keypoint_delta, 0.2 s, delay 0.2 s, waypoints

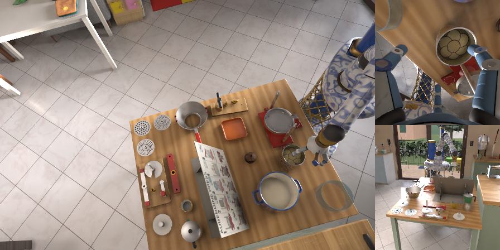R 467 1098 344, 1 100 2, -60 -1 80, 129, tips 0 -72 147, 63 37 146, -63 37 146. Base. Camera 1264, -10 90 42, 99 11 0

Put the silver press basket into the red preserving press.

R456530509493500502499500494t500500500i500500500m500500500 B499500500
